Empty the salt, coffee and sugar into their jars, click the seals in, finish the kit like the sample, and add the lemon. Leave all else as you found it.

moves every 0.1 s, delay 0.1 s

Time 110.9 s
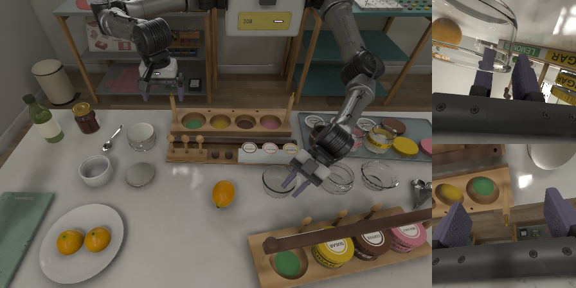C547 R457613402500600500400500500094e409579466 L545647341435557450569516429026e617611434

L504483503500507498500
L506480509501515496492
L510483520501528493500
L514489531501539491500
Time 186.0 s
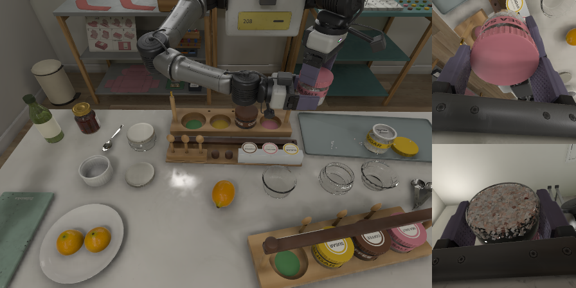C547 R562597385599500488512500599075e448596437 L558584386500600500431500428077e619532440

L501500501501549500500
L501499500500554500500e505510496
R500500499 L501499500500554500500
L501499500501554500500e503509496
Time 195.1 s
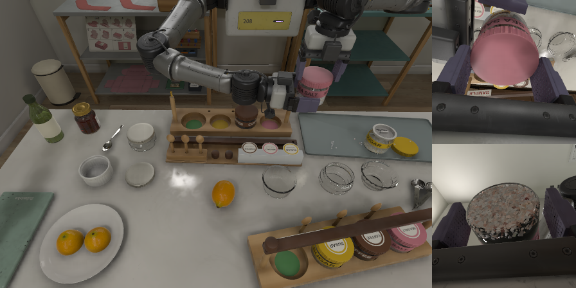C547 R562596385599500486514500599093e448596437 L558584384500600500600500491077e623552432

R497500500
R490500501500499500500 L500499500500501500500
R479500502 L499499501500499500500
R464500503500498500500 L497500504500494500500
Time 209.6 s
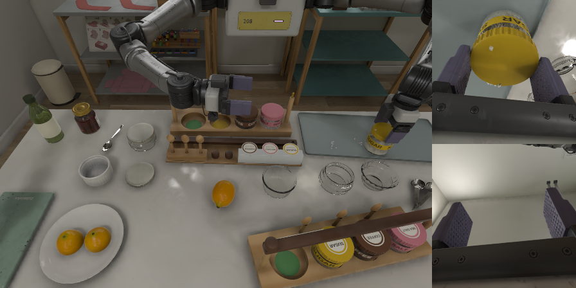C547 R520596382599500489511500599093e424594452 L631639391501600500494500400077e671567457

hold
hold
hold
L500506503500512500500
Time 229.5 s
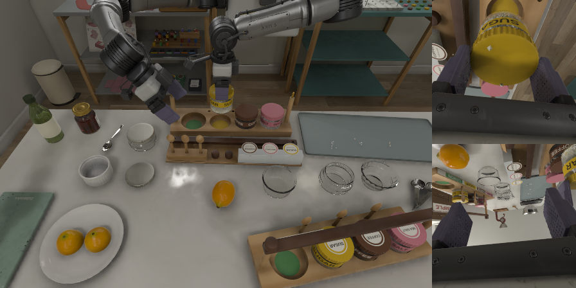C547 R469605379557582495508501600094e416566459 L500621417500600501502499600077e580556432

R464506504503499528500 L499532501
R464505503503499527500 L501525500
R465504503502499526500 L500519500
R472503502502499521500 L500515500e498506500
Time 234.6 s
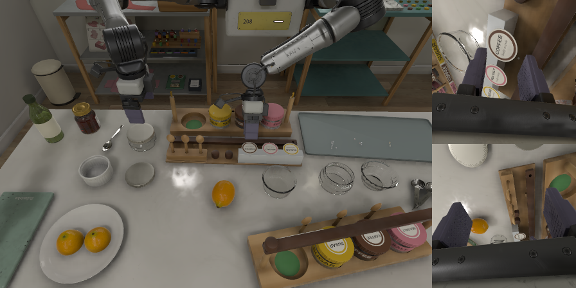C547 R446608382500600500505500600094e419555459 L523639386498587450502550586043e592559429

hold
L499506497
L499512493500501500500
L499516491
L500517491
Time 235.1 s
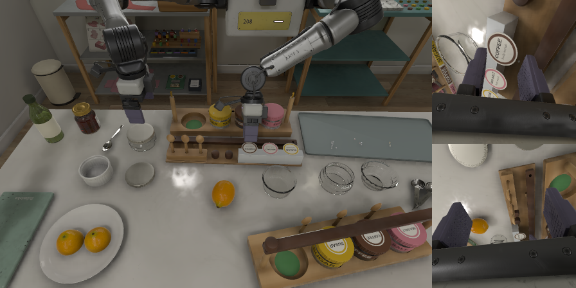C547 R446608382500600500505500600094e419555458 L522641384498587450503550586043e591561428

L500514492
L499510494
L499504497
hold
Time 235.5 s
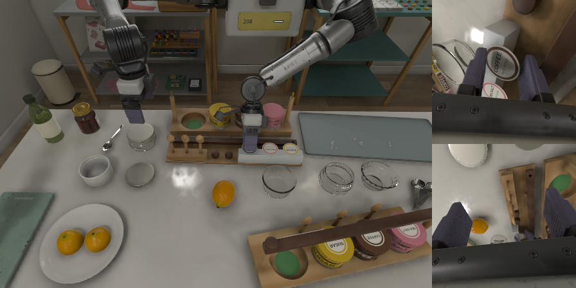C547 R446608382500600500505500600094e419555458 L522647381498587450503550587043e590567428

hold
L500500500500500500487
hold
hold
L500500501
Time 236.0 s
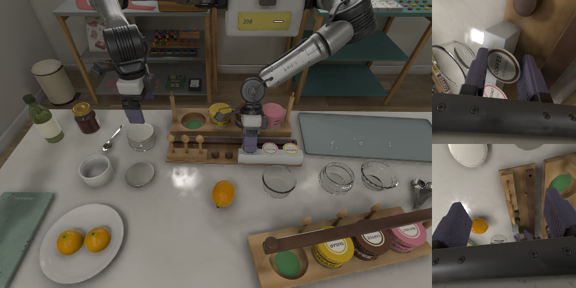C547 R446608382500600500505500600094e419555458 L522647381498587450503550587035e590567428

hold
hold
L500499499500500500488
L500497500
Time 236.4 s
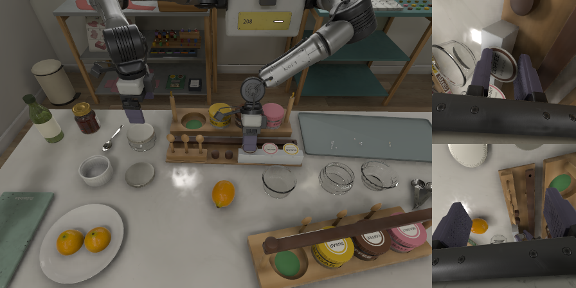C547 R446608382500600500505500600094e419555458 L522647381498587450503550587026e590567428

L500497502500500500487e500494501
L500497505
L500497505500500500490
L501497503
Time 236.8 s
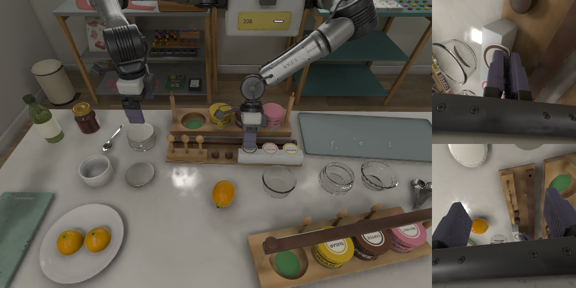C547 R446608382500600500505500600094e419555458 L522646382498587450503550586003e590565428

L501498502
L500499501
hold
hold
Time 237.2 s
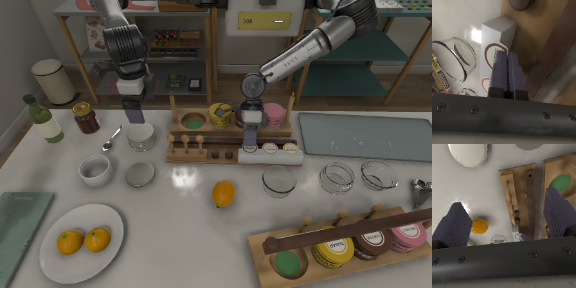C547 R446608382500600500505500600094e419555458 L522645383498587450503550586000e590564428

hold
hold
L500495500
L500487501
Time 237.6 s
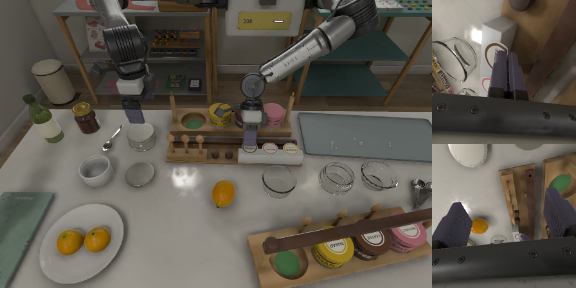C547 R446608382500600500505500600094e419555458 L522645383498587450503550587000e590564428

L500475501
L500466505499500500500
L501466517496500500500e505469506
L500473532493499500500
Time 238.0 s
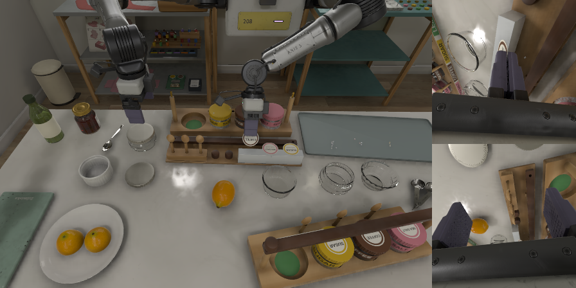C547 R446608381500600500505500600094e419555459 L522633385498586449503551586000e593558429

L500480544491499500500
L500486551490499500500
L501492552489499500500e487481509
L500499549489499501500e481488508
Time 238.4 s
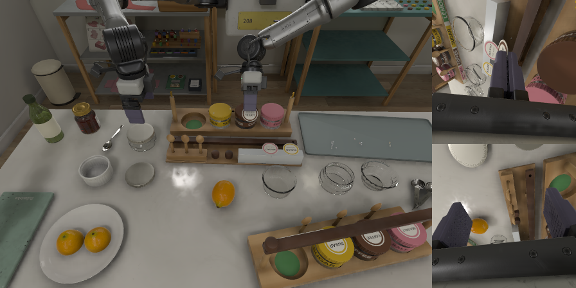C547 R446608382500600500505500600094e419555458 L522625404498578437502563578000e592546432

L500511536492499500500
L500521522
L500522511504500500500
L500519506512500500500
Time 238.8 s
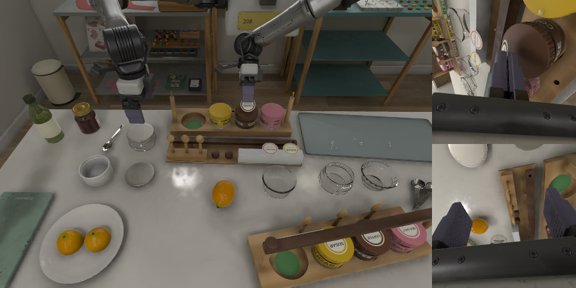C547 R446608382500600500505500600094e419555458 L522631418499572431501569572000e585545434

L500514503523500499500
L500510503531500499500
L500507502535500499500
L500505502536500500500
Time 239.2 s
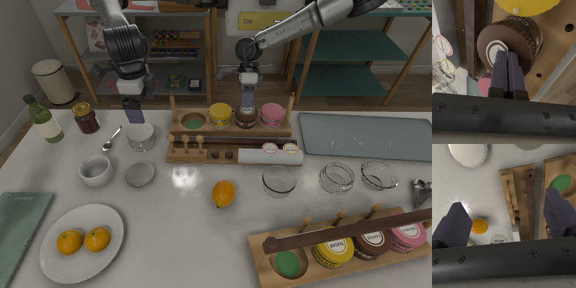C547 R446608382500600500505500600094e419555458 L522636419500592461502539592000e591551431

L500505502533500500500
L500506502526500500500e508526494
L500506502516500500500e502516497
L500505502507500500500
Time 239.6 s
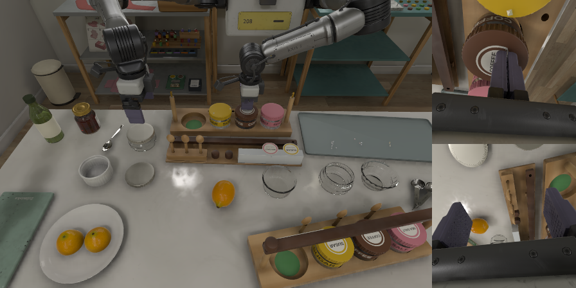C547 R446608381500600500505500600094e419555459 L523638420500600503501497600000e598561428

L500505502
hold
hold
L500502501497500500500
L500499500493500500514
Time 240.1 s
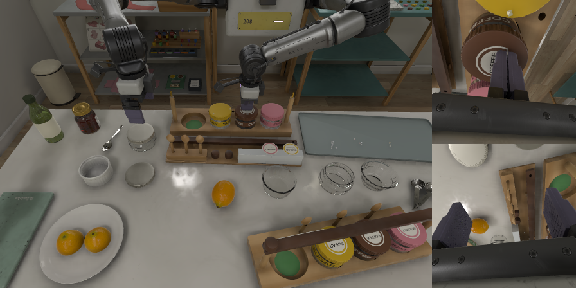C547 R446608381500600500505500600094e419555458 L523638420500600507501493600000e598563428

hold
hold
hold
hold
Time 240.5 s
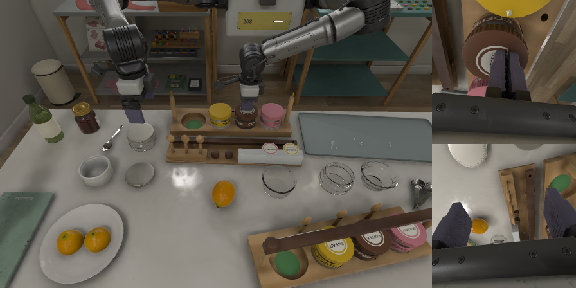C547 R446608382500600500505500600094e419555459 L522638420500600501501499600008e598561428

hold
L500499500499500500508
L500495500
L500490500
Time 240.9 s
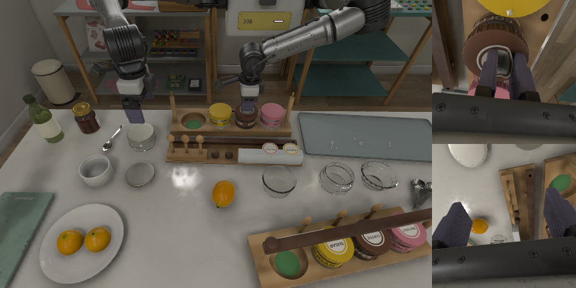C547 R446608382500600500505500600094e419555459 L522638420500600500501500600022e598561428

L500486499
L500485497
L500491495
L500498495
